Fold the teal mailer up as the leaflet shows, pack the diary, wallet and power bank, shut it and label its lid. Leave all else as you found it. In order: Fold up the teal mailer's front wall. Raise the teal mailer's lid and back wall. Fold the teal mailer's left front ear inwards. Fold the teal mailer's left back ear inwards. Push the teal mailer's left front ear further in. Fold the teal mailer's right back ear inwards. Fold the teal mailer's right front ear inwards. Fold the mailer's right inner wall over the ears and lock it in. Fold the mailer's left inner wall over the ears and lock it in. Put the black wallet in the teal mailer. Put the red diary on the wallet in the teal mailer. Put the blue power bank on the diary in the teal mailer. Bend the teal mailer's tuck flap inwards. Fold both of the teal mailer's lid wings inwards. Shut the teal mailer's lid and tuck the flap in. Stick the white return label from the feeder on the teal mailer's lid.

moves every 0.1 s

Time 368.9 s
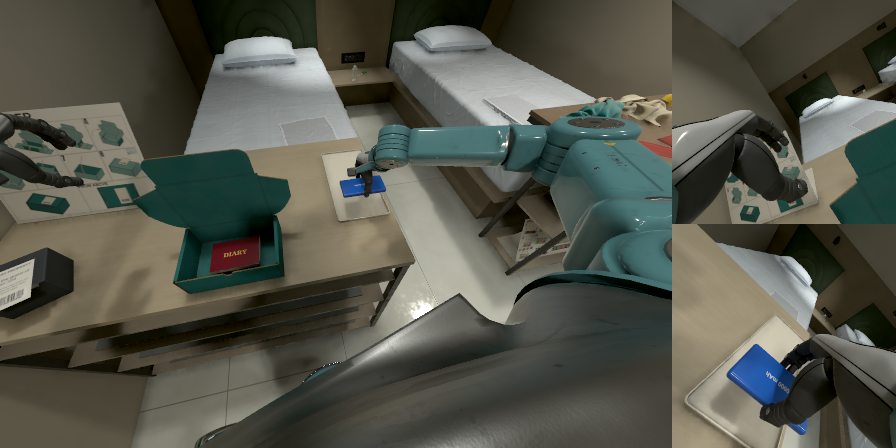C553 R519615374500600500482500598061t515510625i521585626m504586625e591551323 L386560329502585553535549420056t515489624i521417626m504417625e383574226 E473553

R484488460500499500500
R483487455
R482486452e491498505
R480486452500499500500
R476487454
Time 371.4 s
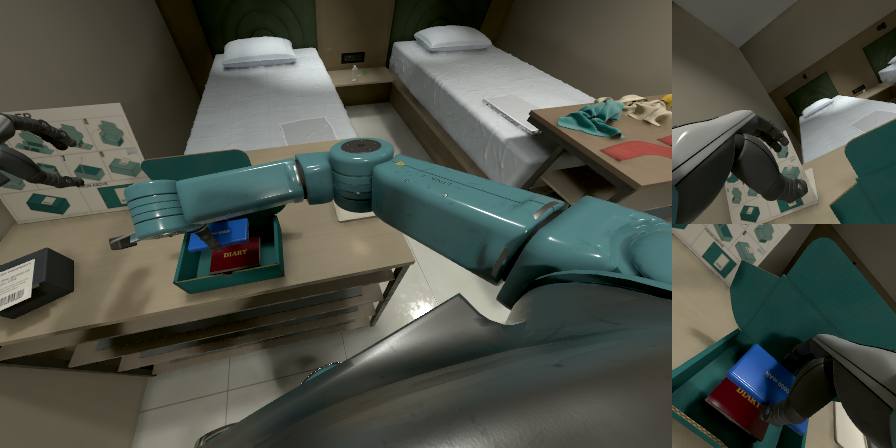C553 R432606325500600500479500598061t515510625i521585626m504586625e509557318 L386560329502585553535549420056t515489624i521417626m504417625e383574226 E473553

R499512503
R499523506
R499528505
R500527504
R500526503
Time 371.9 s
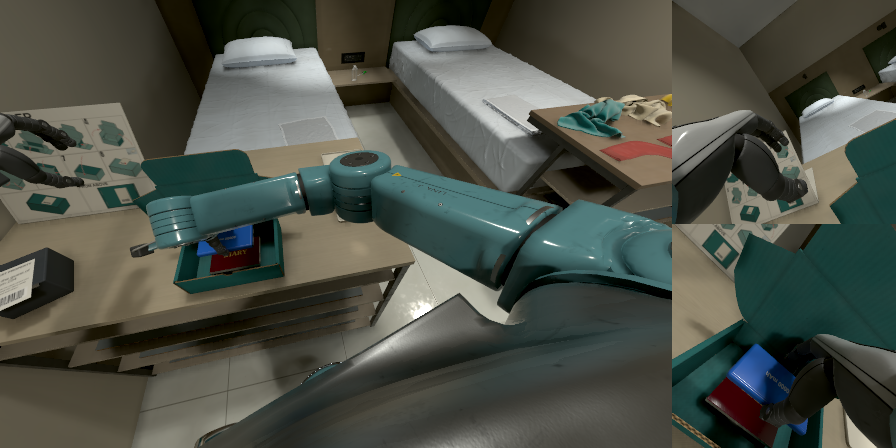C553 R432617327500600500479500598061t515510625i521585626m504586625e509562316 L386560329502585553535549420056t515489624i521417626m504417625e383574226 E473553

R500524502
R499519501
R499513500
R500508500e499501499
R500507500e499500500
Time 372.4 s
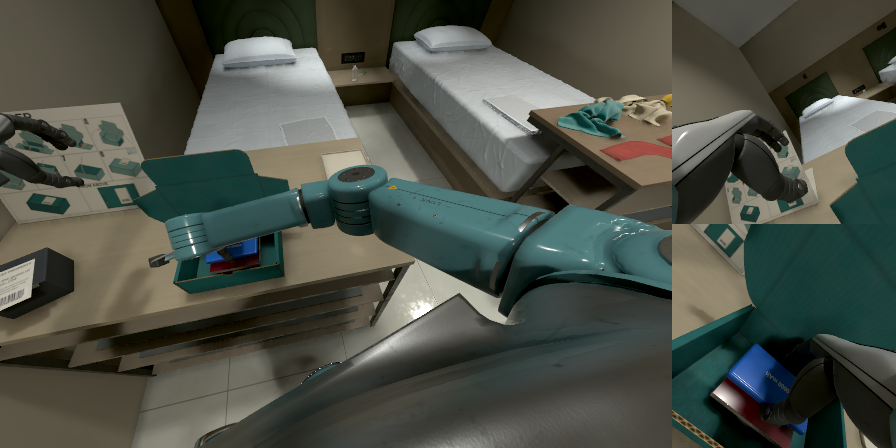C553 R432626327500600500479500598061t515510625i521585626m504586625e509566314 L386560329502585553535549420056t515489624i521417626m504417625e383574226 E473553

R500506501
R500506500
R500503500
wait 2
R500500500t500515498i500489499m500494499
Rt500505500i500496500m500498500
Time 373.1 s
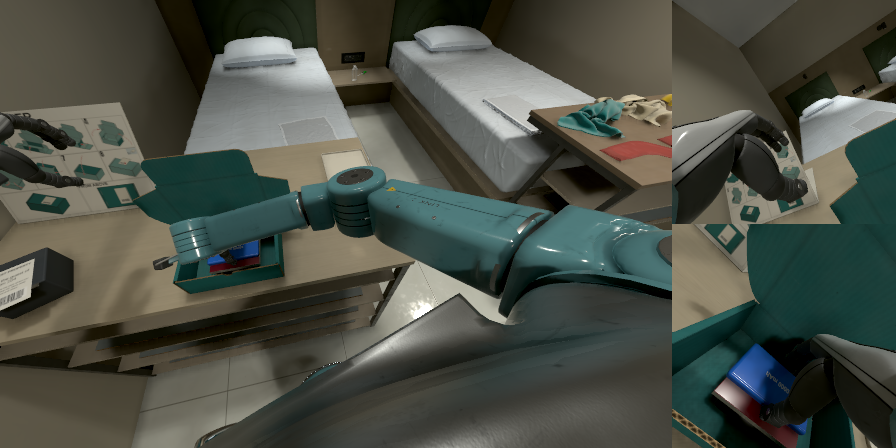C553 R432628328500600500479500598061t515509624i521585625m504586625e509567313 L386559329502585553535549420056t515489624i521417626m504417625e383574226 E473553

Rt500499500i500501500m500501500
Ri500502500m500502500
Rt500499500i500502500m500502500
Rt500498500i500502500m500503500
Rt500497500i500503500m500503500
Rt500497500m500502500
Ri500501500
hold
Rm500499500
hold
R500499500
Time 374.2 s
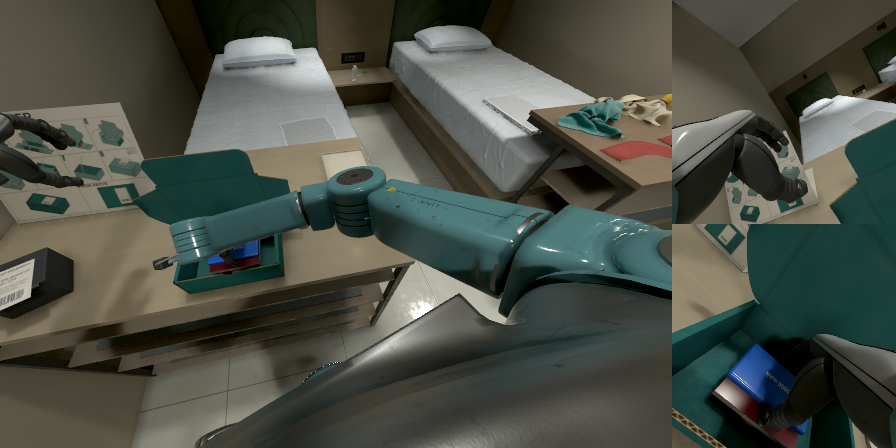C553 R432628327500600500479500598071t515504624i521590625m504590625e509567313 L386559329502585553535549420056t515489624i521417626m504417625e383574226 E473553

R500496500
R500492500
R500489500
R501490500
R501494500
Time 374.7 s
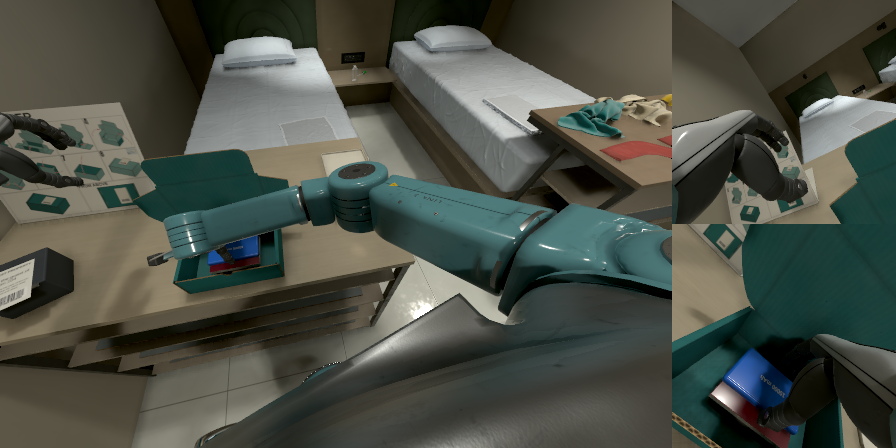C553 R432624327500600500479500598071t515504624i521590625m504590625e509565314 L386559329502585553535549420056t515489624i521417626m504417625e383574226 E473553

R500498500
hold
hold
R500485498t500505500i500495500m500494500 L498503506498500496500t500495500i500505500m500505500
R501469496t500511500i500489500m500489500 L495506514496501491500
R504456494t500502500i500498500m500497500e503480511 L492509520494502487500t500499500i500501500m500501500
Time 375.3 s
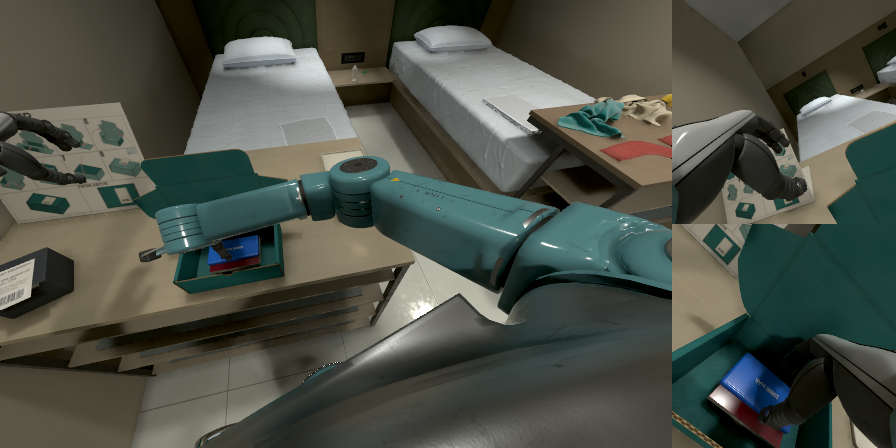C553 R432619327500600500479500598065t515507625i521587626m504586625e509563316 L386560331506585552537546419052t516487624i521420626m504420626e384573229 E473553

R509453494500500502500t501508500i500495500m500498500e507479514 L491510523493502484500t500492499i500505499m500503499
R521455498499499506500t500501500i500498500m500497500e525483523 L491511524493501483500t500499500i500501500m500501500
R534460502498498510500t500503500i500495500m500495500 L491511525493501483500t500495500i500504500m500503500
R542463505497497512500t500505500i500496500m500498500 L491511525493501484500t499503500i500499500m501500500
R542464507497497513500t501518497i499488498m500495498 L491510523493501485500i500499500
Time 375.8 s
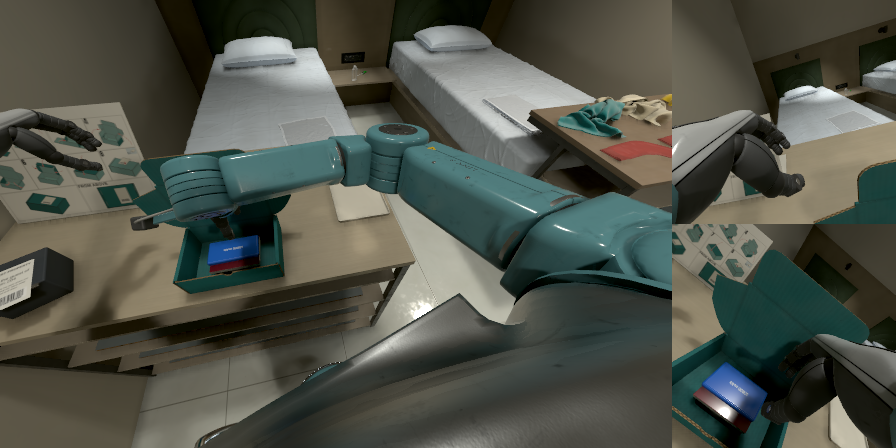C553 R442597326489599498477499597051t515514625i521580626m504579626e525555328 L382566343533586540545523414043t516481624i521424625m504423625e387567242 E473553

R541464510497497514500t500500499i500499500m500499500 L492510519495501487500t500503500m500499500
R539465515497496515500t500496500e561493513 L495507514496501491500
R535466523497496516500 L497504507498500495500
R531467530497496517500 L499501502
R525469535496496517500
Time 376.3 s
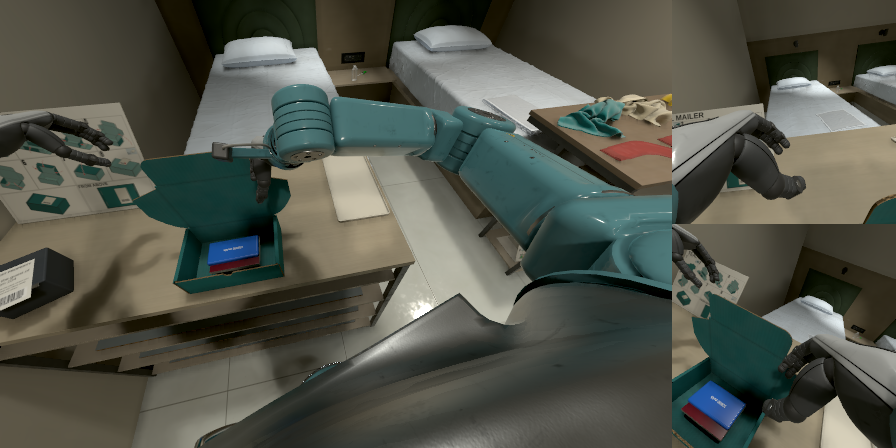C553 R462576335460591491471496596046t515516624i521578626m504578625e558553333 L380569350548581533546508412047t515484624i521423625m504422625e390562250 E473553

R521470540496496518500
R520472542496496518500
R519473541497496517500
R516477534498497515500e529496491
R511483526498498512500
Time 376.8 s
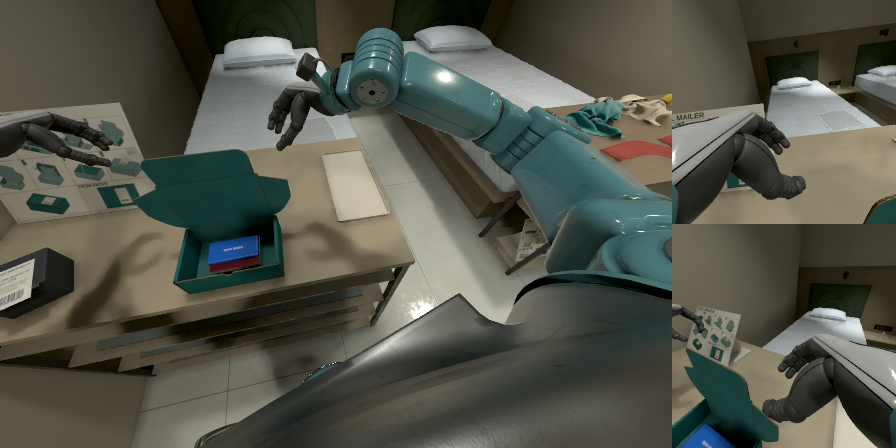C553 R471562354437576483466493594047t515516624i521578626m504578625e580552329 L380569350548581533546509412047t515484624i521423625m504422625e390562250 E473553

R506491514
R502497505500500502500
hold
hold
R500500500500500500500 B500501499
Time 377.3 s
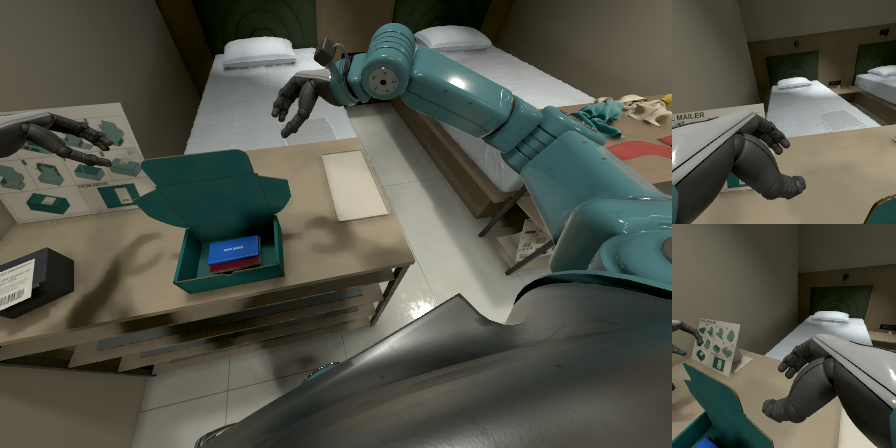C553 R473558359431570481465491593047t515516624i521578626m504578625e582552328 L380569350548581533546509412047t515484624i521423625m504422625e390562250 E473553

B497507496
B492518488
B485531480
R498499497 B480541473
B477549469
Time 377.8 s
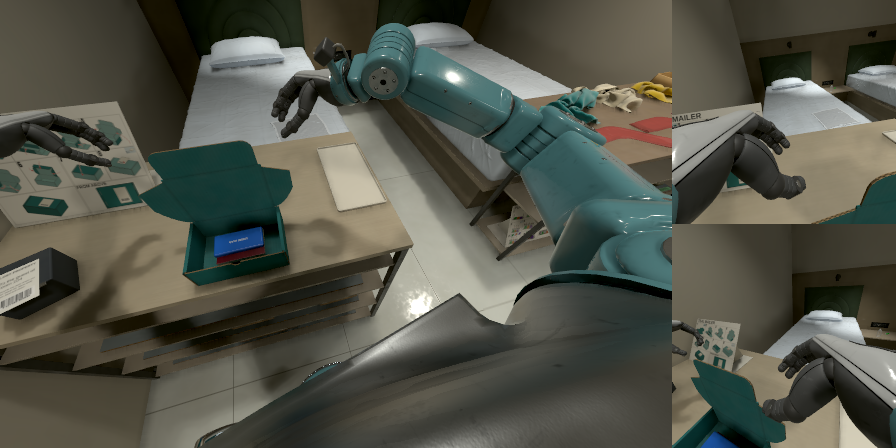C553 R473558359431570481465491593047t515516624i521578626m504578625e582552332 L380569350548581533546509412047t515484624i521423625m504422625e391562251 E473553

B476553466
B476553465
B477549467
B480543472
B485533478
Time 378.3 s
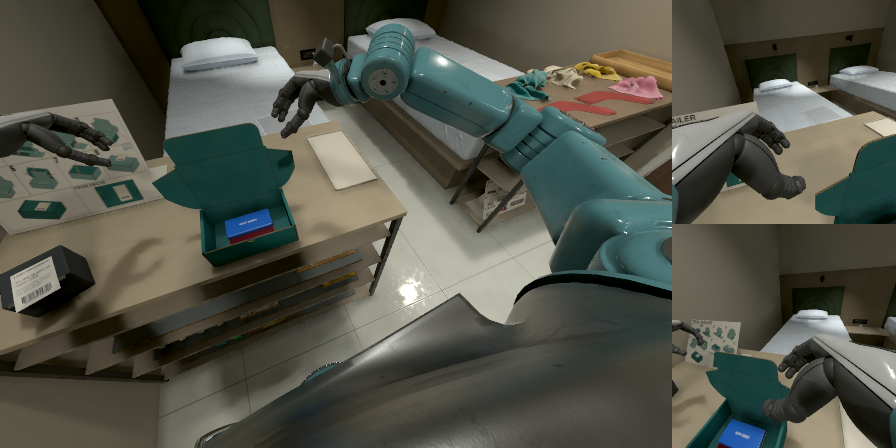C553 R473558359431570481465491593047t515516624i521578626m504578625e582552331 L380569350548581533546509412047t515484624i521423625m504422625e391562251 E473553

B490522486
B496509494
hold
hold
hold
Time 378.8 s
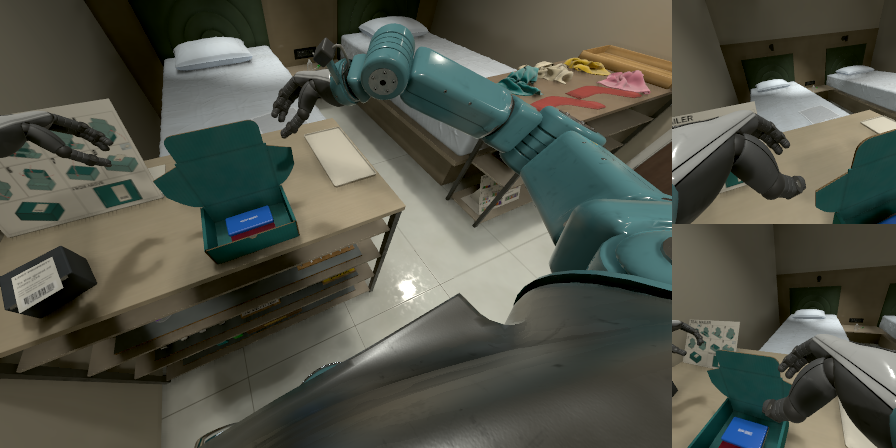C553 R473559359431570481465491593047t515516624i521578626m504578625e582552328 L380569350548581533546509412047t515484624i521423625m504422625e390562250 E473553

hold
hold
hold
hold
Re495511499
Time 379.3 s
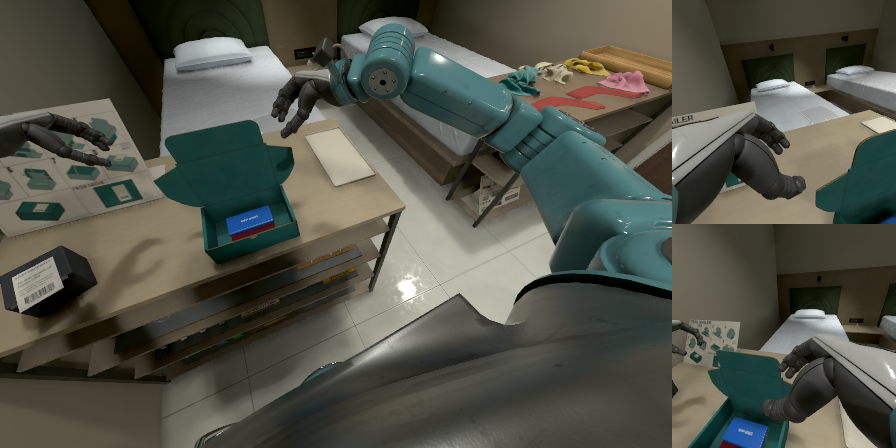C553 R473558359431570481465491593047t515516624i521578626m504578625e582552328 L380569350548581533546509412047t515484624i521423625m504422625e390562250 E473553

Re489524498
Re485531497
Re482532495
Re478532494
Re475532492
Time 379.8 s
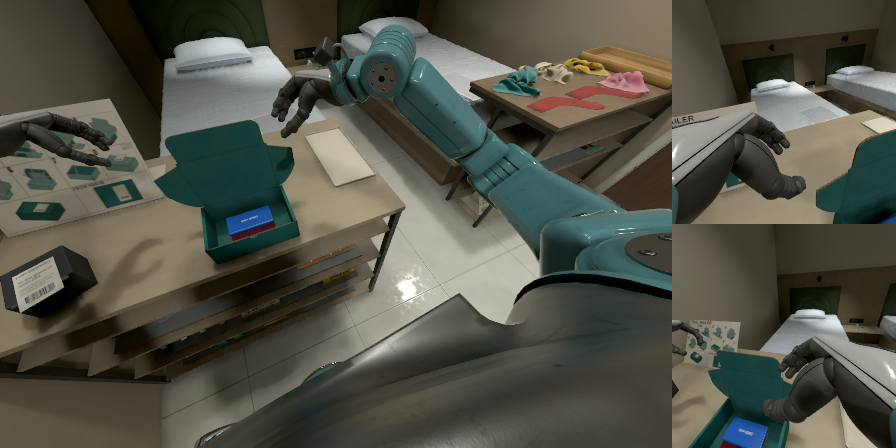C553 R473558359431570481465491593047t515516624i521578626m504578625e574567326 L380569350548581533546509412047t515484624i521423625m504422625e390562250 E473553

Re472532491
R499500500e469530490
Re465528489
Re463525487
R500500500e461521485
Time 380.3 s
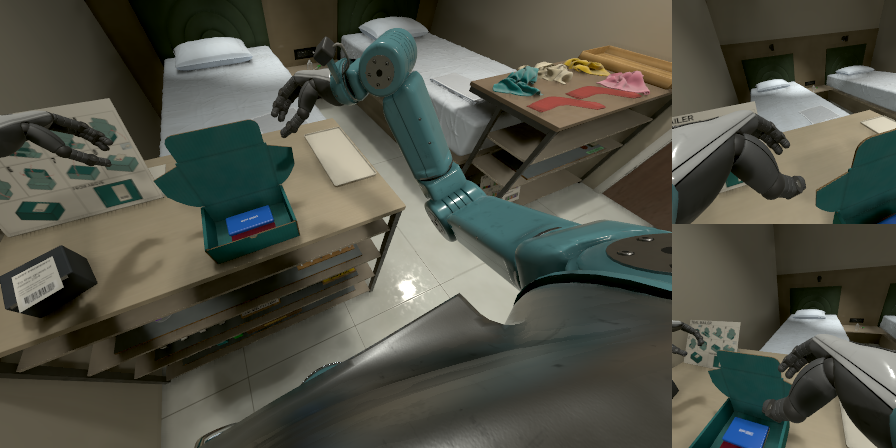C553 R473558359431570481465491593047t515516624i521578626m504578625e557582320 L380569350548581533546509412047t515484624i521423625m504422625e390562250 E473553

Re459518484
Re462513486
hold
hold
hold
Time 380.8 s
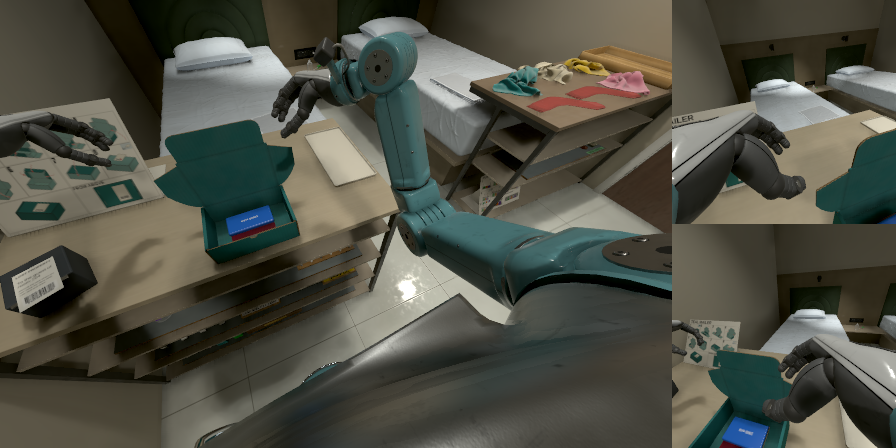C553 R473558359431570481465491593047t515516624i521578626m504578625e543587315 L380569350548581533546509412047t515484624i521423625m504422625e390562250 E473553

hold
hold
E507496
E530482
E561462
E589444
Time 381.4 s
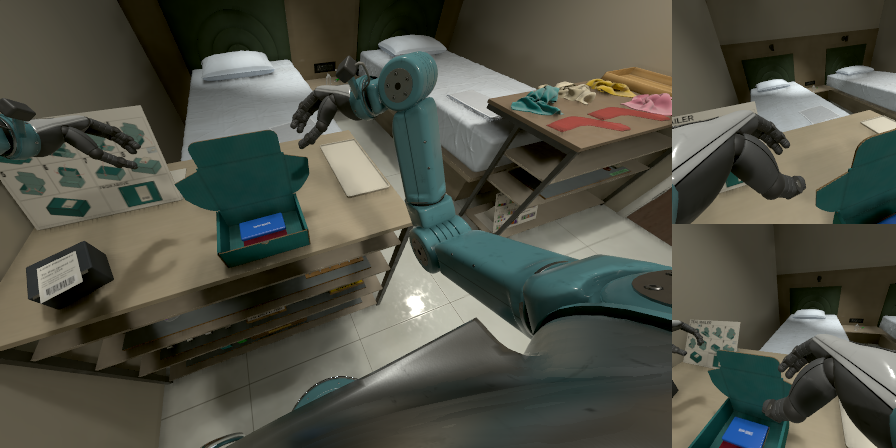C551 R481559360430570486472491596047t515516624i521578626m504578625e549588311 L388570357550581530540509409047t515484624i521423625m504422625e391562257 E477551

E600437
E590444
E562462
hold
hold
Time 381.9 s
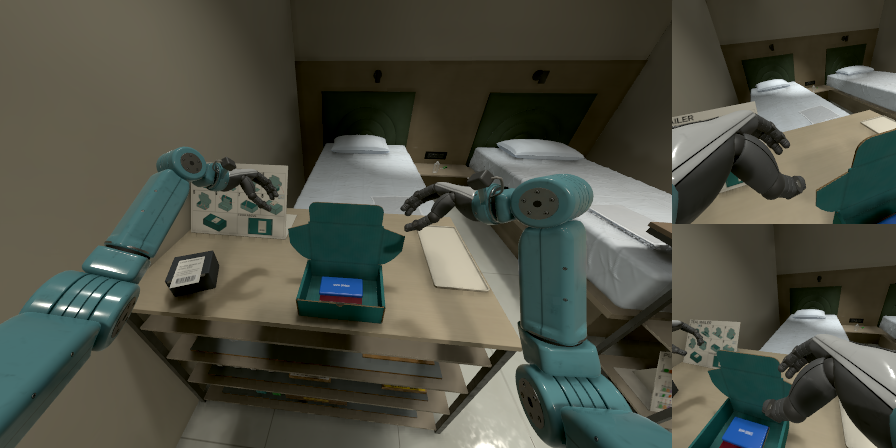C535 R539564352431570518516491598047t515516624i521578626m504578625e578593279 L453575390558581505496509400047t515484624i521423625m504422625e413568298 E503535

hold
hold
hold
hold
R504497514
R508494529
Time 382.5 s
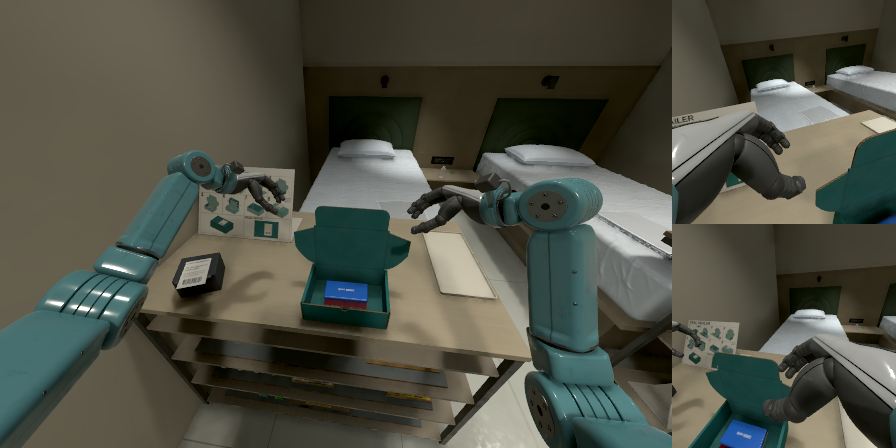C534 R542564353431570520519491598047t515516624i521578626m504578625e580593278 L458576391558581504494509401047t515484624i521423625m504422625e415568300 E504534

R512491541
R512491545
R504498544e499474518
R493508538e498482512
R486515524e499494504
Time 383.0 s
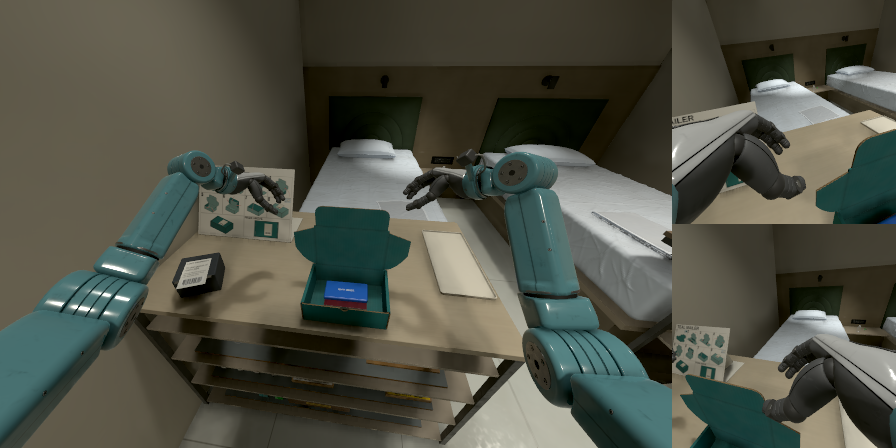C534 R545563374431570519518492598047t515516624i521578626m504578625e580580287 L458576391558581504494509401047t515484624i521423625m504422625e415568300 E504534

R483518511e500503499
R488513503e501505497
hold
R499500500
hold
hold
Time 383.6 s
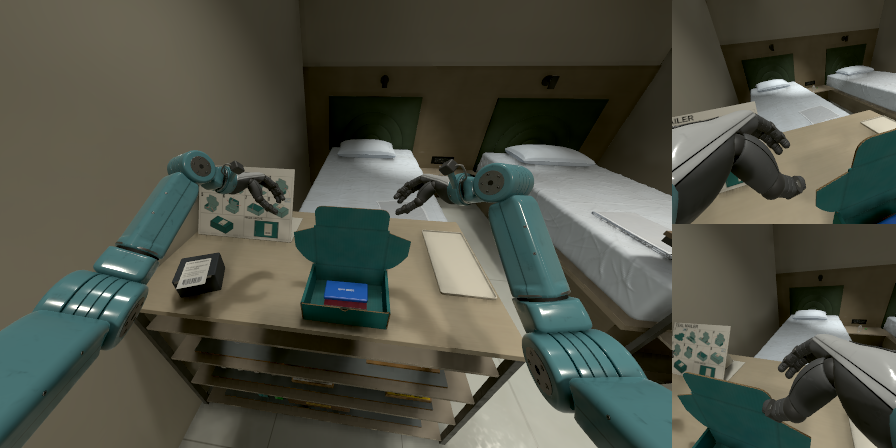C534 R540568377431570520519491598047t515516624i521578626m504578625e580581286 L458576391558581504494509401047t515484624i521423625m504422625e415568300 E504534

R493508501498500500500t500505500i500495500m500495500
R486515503497501500500
R483518504t500505500i500494500m500495500e495504499
R483517503499500500500t500504500i500494500m500495500e501503498
R485516502i500494500m500495500e501503498
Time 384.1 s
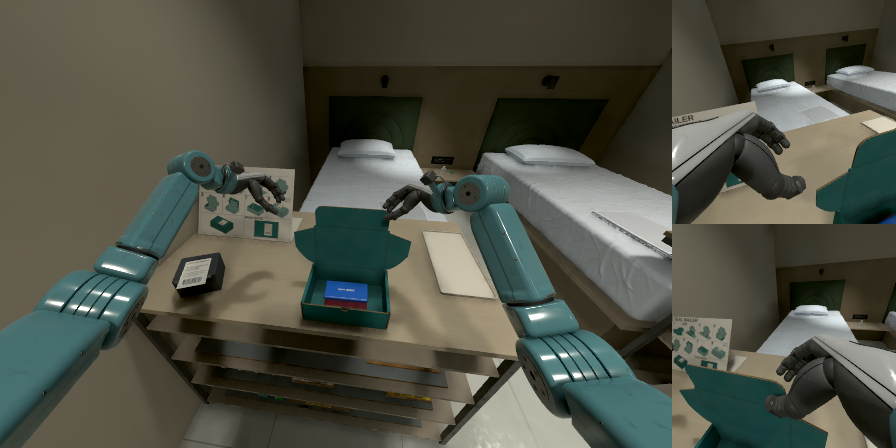C534 R534574378432571518519494598034t516522624i521571626m504572625e578582286 L458576391558581503494509401047t515484624i521423625m504422625e415568300 E504534

R486515502t500503500i500494500m500495500e499503498
R491509501t499504500i500494500m500495500e500502498
Ri500494500m500495500
Rt500504500i500494500m500494500
R500500500t500504500i500494500m500494500
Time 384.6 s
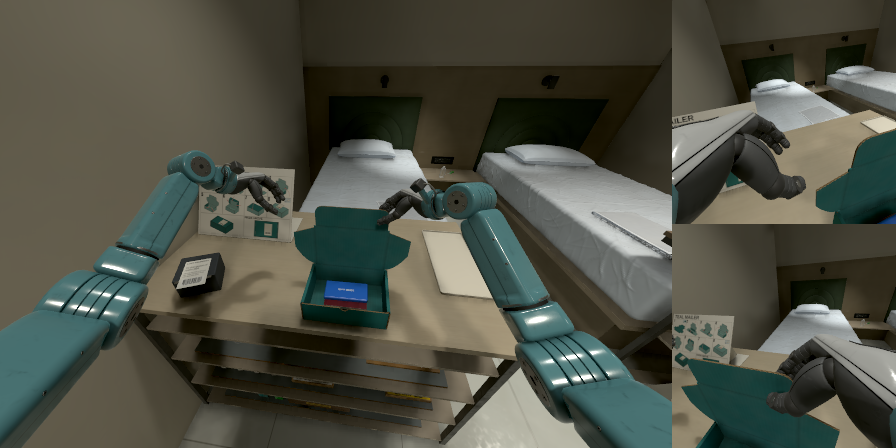C534 R530578378432571518519494598019t515527624i521560626m504562626e578583286 L458576391558581504494509401047t515484624i521423625m504422625e415568300 E504534

Rt500504500i500494500m500494500
Rt500504500i500493500m500494500
Rt500505500i500493500m500494500
Rt500505500m500494499
Rt500505500m500495499
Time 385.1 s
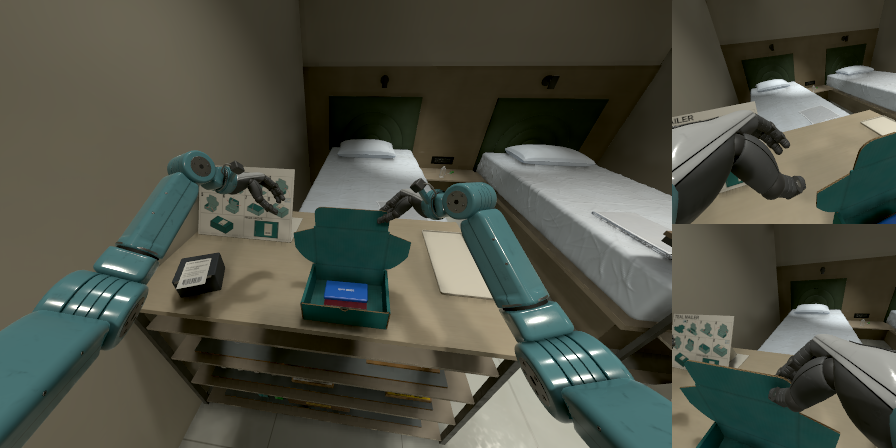C534 R530578379432571518519494598003t515534624i521552626m504553625e578583286 L458576391558581503494509401047t515484624i521423625m504422625e415568300 E504534

Rt500505500m500497500
Rt500505500
Rt501510496i499490496m500497498
Rt502521491i498483492m501493495
Rt504529486i497478489m501490494
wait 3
R501499500
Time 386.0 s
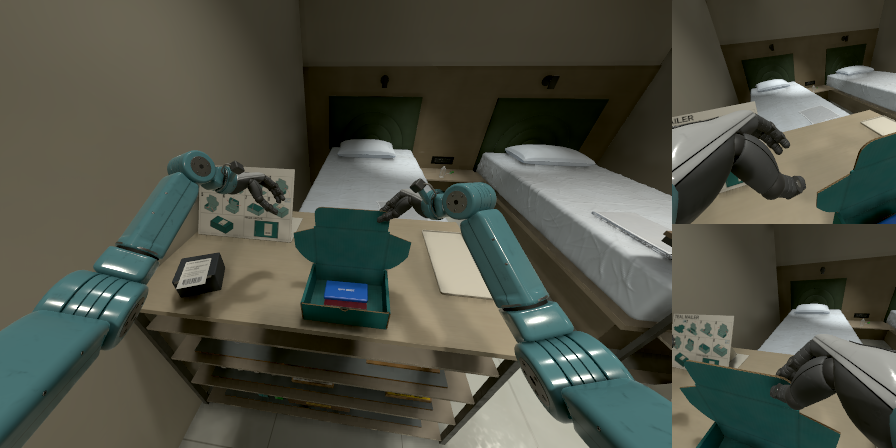C534 R530579378432571518519494598000t515538624i522549625m505550624e578583285 L458576391558581503494509401047t515484624i521423625m504422625e415568300 E504534

hold
hold
R501499498505499500500
R500500496511497500500
R500501494515496499500
R500502492517495499500
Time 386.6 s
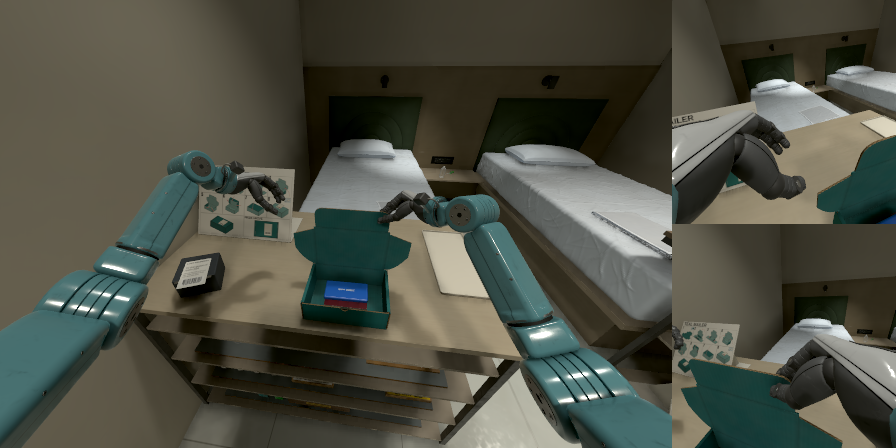C534 R530579377431568525516481597000t516538624i522550625m505549624e579587282 L458576391558581503494509401047t515484624i521423625m504422625e415568300 E504534

R500503492518495498500
R499505492518495497500
R499506492518495497500t502528487i497477489m500494497
R499508492518495497500
R499510492518495497500
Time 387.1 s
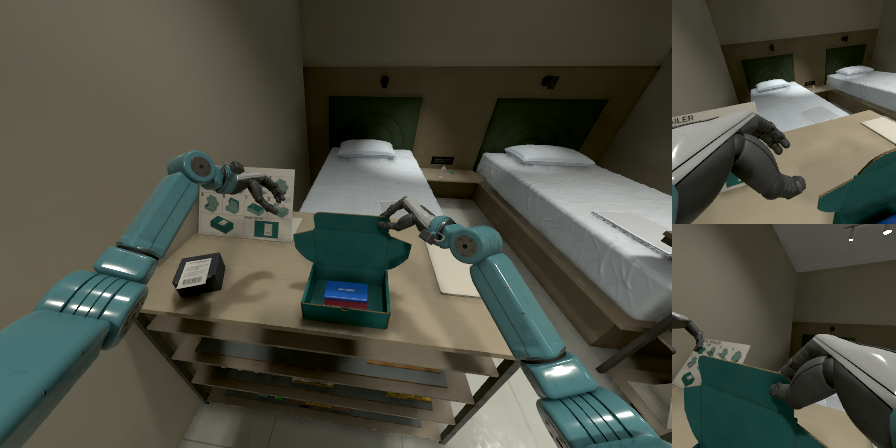C534 R530579374431560540507450586000t517538624i521551626m504548624e583596273 L458576391558581504494509401047t515484624i521423625m504422625e415568300 E504534

R499512492517495496500
R499513493517495495500
R499515495517495495500
R499517496517496494500
R499519497516496494500t499527487i497475487m500496498e512499493
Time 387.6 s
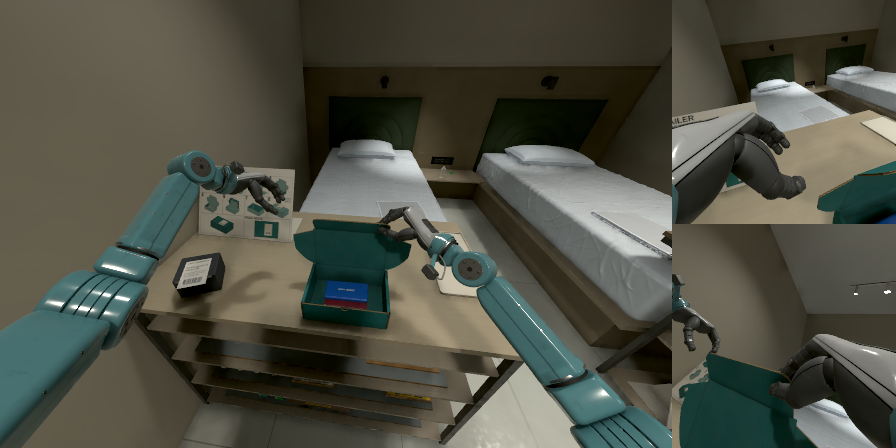C534 R529581370431549554494422563000t518539624i521552626m504548624e591597267 L458576391558581504494509401047t515484624i521423625m504422625e415568301 E504534

R499520498515497493500e492511492
R499519498515497493500e473522490
R499517497517496493500e463524490
R500516497517496494500
R500516498517497493500
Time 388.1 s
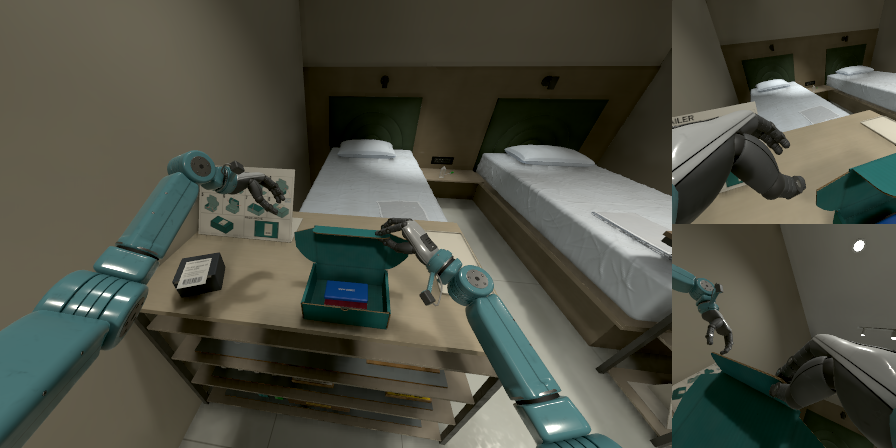C534 R529586368433538563483408536000t517538624i522551626m504550624e580605263 L458576391558581504494509401047t515484624i521423625m504422625e415568300 E504534

R500515500517498492500e478506501
R500515501517498492500e483502504
R500515501517498492500e485499506
R501515501517498492500t499527487i496476488m501493496
R501516501516498492500
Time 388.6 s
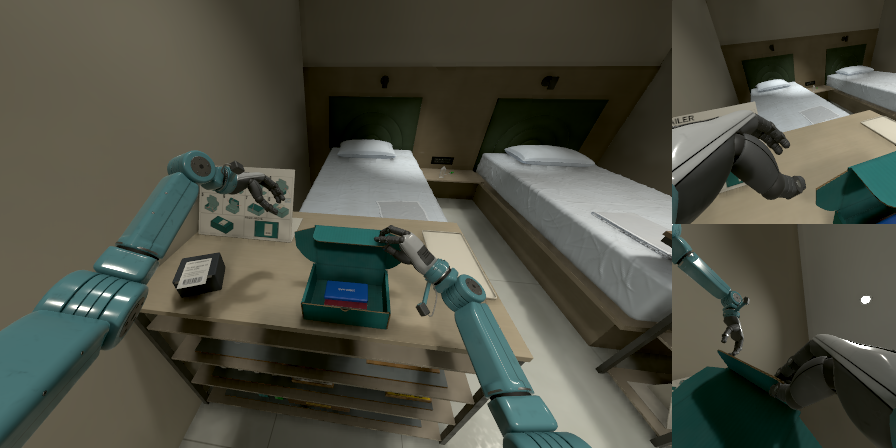C534 R529590368435525571472404508000t517538624i522551626m503550624e570606265 L458576391558581504494509401047t515484624i521423625m504422625e415568300 E504534

R501516502516499492500
R501515503516500491500
R501514504513500492500
R501512503509500493500
R500510502504500495500
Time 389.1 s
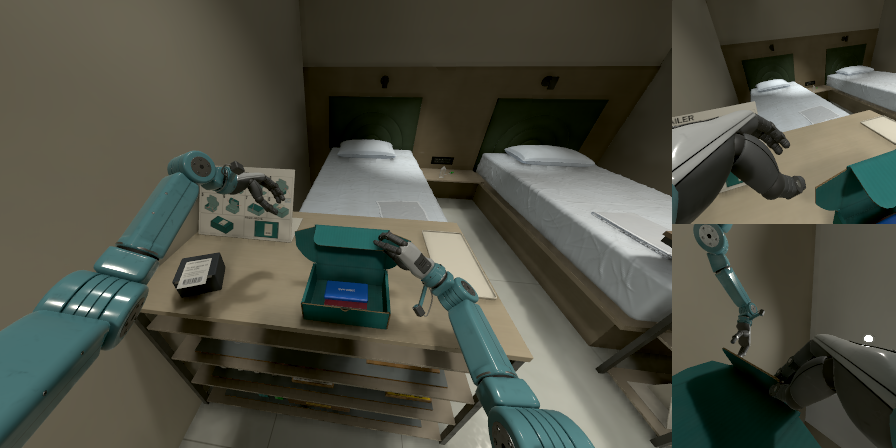C534 R529594370436511576462409481000t517538624i522552626m503550624e567603271 L458576391558581504494509401047t515484624i521423625m504422625e415568300 E504534

hold
R501507501498500497500t498527488
R501507501498500497500
hold
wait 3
R501505500494500499500t497527487m501493497
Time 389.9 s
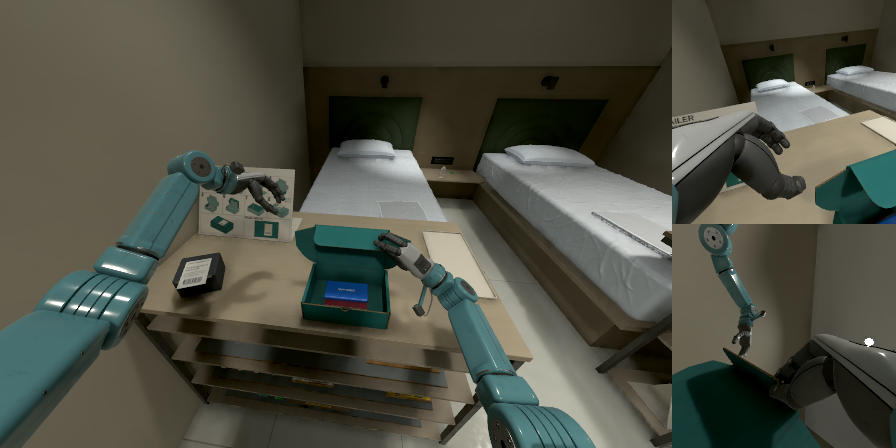C534 R529594370436510577461410479000t517538624i522552626m503550624e566602271 L458576391558581504494509401047t515484624i521423625m504422625e415568300 E504534

R501503500490500501500
R500500499485500503500
R500498499482500504500
R500497499481500505500
R501496499481500505500e513506489
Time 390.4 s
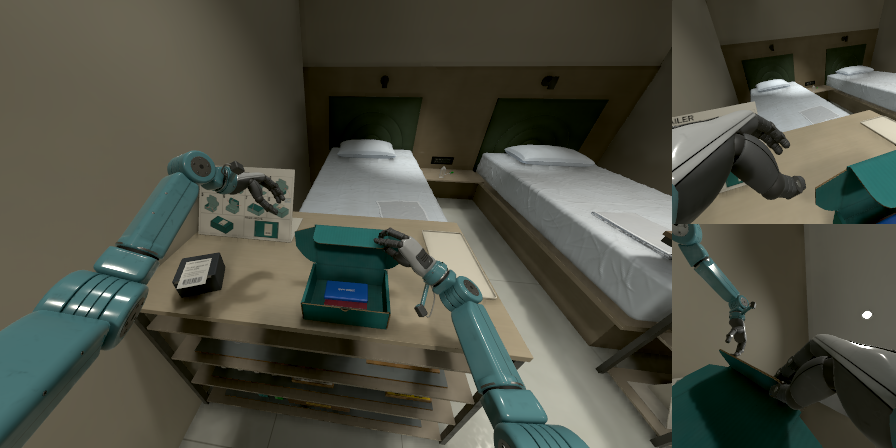C534 R529592369435520574468405497000t516538624i522551626m504550624e568606266 L458576391558581504494509401047t515484624i521423625m504422625e415568300 E504534

R501496499482500505500e516504490
R501496499482501506500e516502492
R501497500484501505500
R501498500488500503500
R501500501493500501500
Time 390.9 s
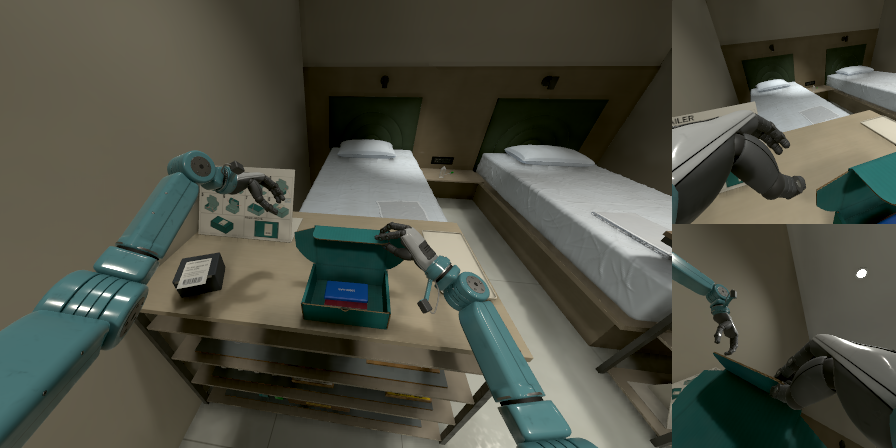C534 R529589368433533566479406525000t516537624i522550626m504550624e574607263 L458576391558581504494509401047t515484624i521423625m504422625e415568300 E504534

R501502501496500500500
hold
hold
R500500500500500500500
hold
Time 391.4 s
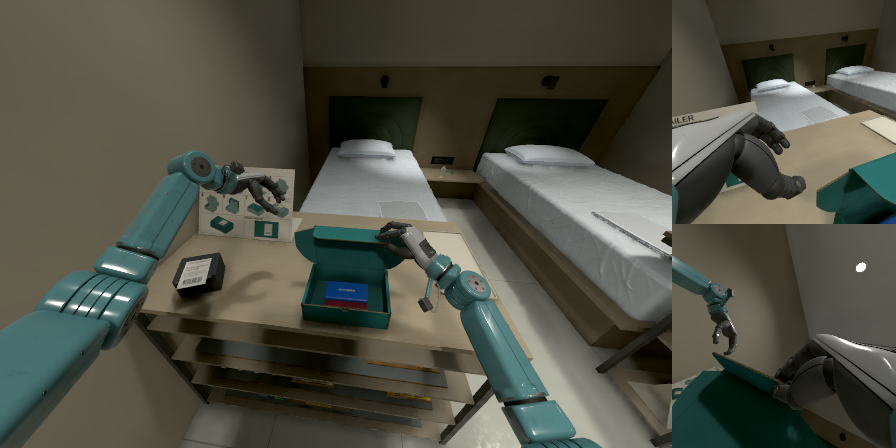C534 R529588368433534566480406528000t515537624i522550626m504550624e575606262 L458576391558581504494509401047t515484624i521423625m504422625e415568300 E504534

hold
hold
R500500500500500500500
hold
hold
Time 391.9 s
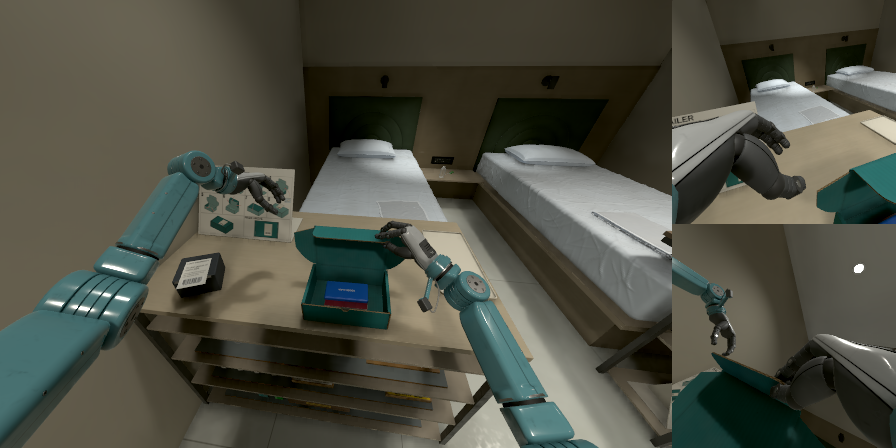C534 R529588368433533567481406527000t515537624i522550625m504549624e574607262 L458576391558581504494509401047t515484624i521423625m504422625e415568300 E504534

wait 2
Rt498516494i498487495m501497499
Rt500502500i500499500m500499500
Rt500499500i500501500m500501500
Rt500499500i500502501m500502500
Rt499499499i500503500m500502499
Rt499498499i500503500m500503499
Rt499493499i500512500m500510500
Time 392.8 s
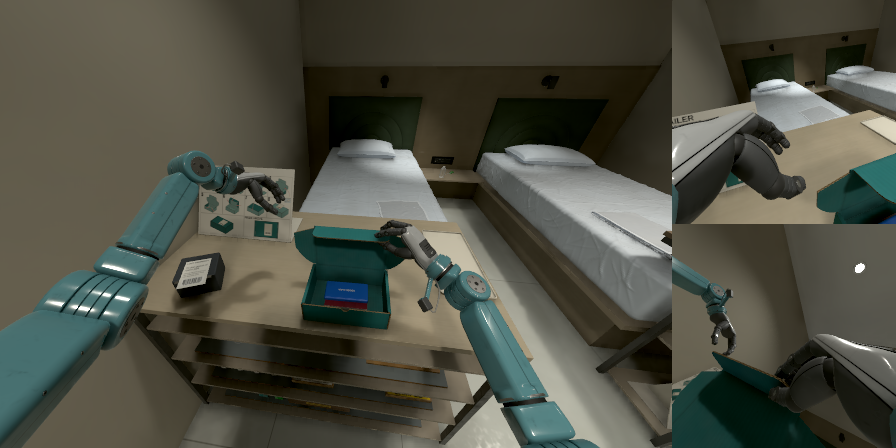C534 R529588368433533566480406528006t515533624i522554626m504553623e575607262 L458576391558581504494509401047t515484624i521423625m504422625e415568300 E504534

Rt500488500i499514498m500515501
Rt500485500i500523497m500515501
Rt500485501i499525496m500516501
Rt500491501i499513500m500512501
Rt500497500i499501502
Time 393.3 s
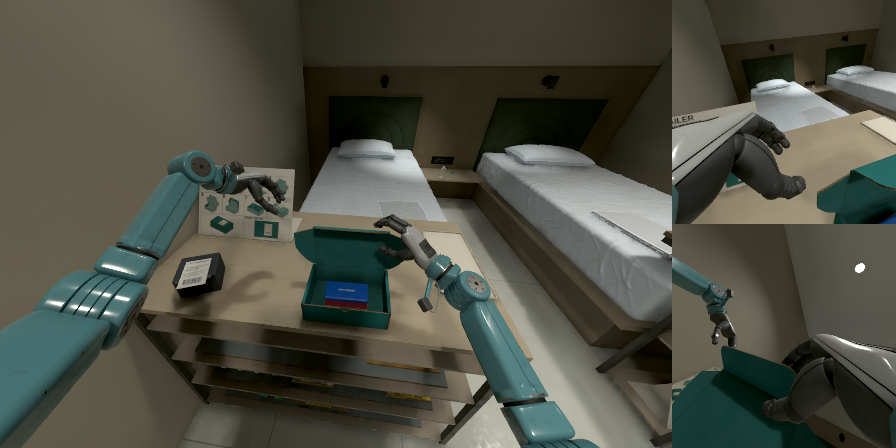C534 R529588368433533566480406528050t515515625i521583624m504576625e575607262 L458576391558581504494509401047t515484624i521423625m504422625e415568300 E504534

Ri500495502
Rt500501500
hold
hold
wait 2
R501500500498500500500
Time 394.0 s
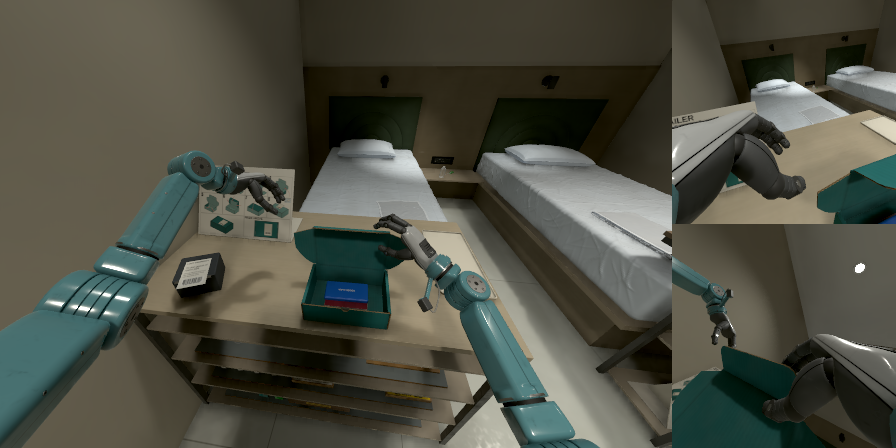C534 R529588368433533566480406528047t515516625i521578625m504578625e575607262 L458576391558581504494509401047t515484624i521423625m504422625e415568300 E504534

R504500499494500501500
R506499497491500502500
R506496496491501502500
R507495494492501502500
R509493492493501503500
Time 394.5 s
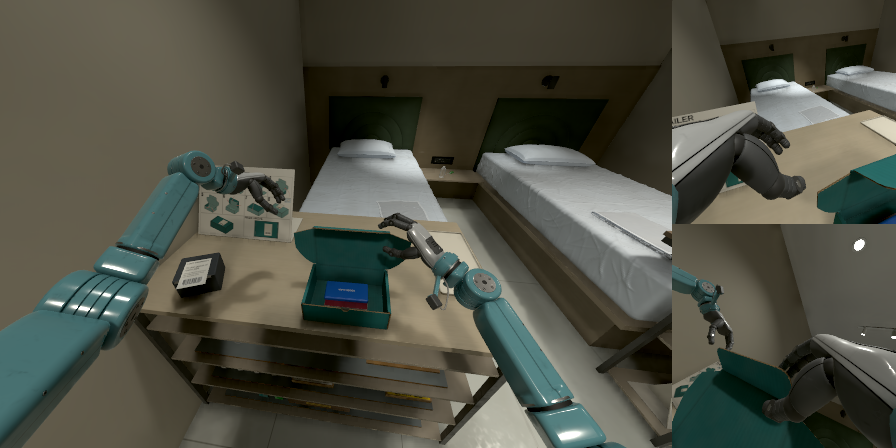C534 R532587366432541562484410541047t515516625i521578625m504578625e583605260 L458576391558581503494509401047t515484624i521423625m504422625e415568300 E504534

R513492488494501503500
R519490483494501502500
R521489481494501502500
R519490482494501502500
R513493487495500502500e526487490
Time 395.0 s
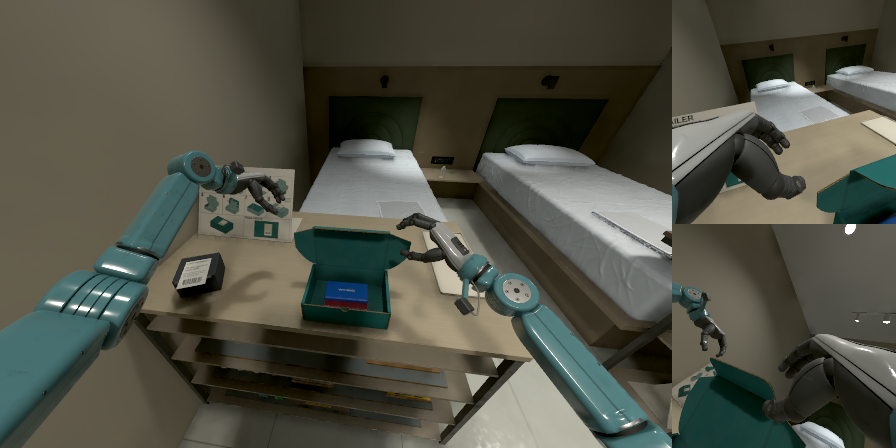C534 R540582358432544559488414550047t515516625i521578625m504578625e599600254 L458576391558581503494509401047t515484624i521423625m504422625e415568300 E504534

R506497494e514492495
hold
hold
hold
hold
Re491507499
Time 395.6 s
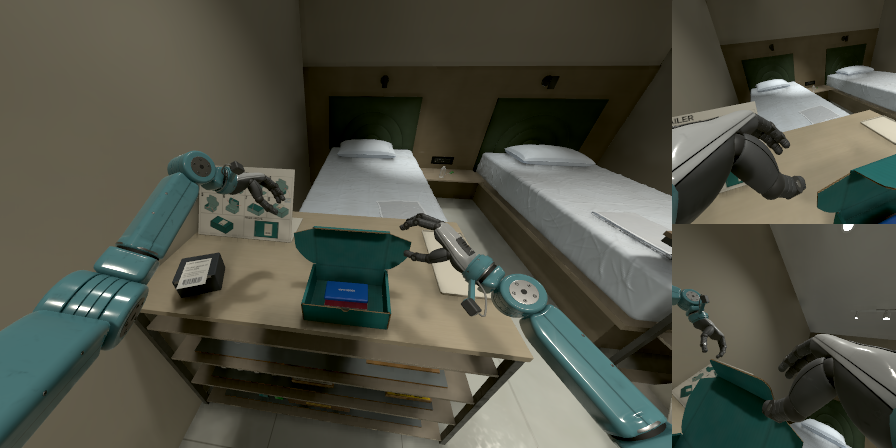C534 R542581356431545558489415552047t515516625i521578625m504578625e603598252 L458576391558581503494509401047t515484624i521423625m504422625e415568300 E504534

R500500500e481515498
Re473519498
Re469519499
Re466518500
R500500500e463516502
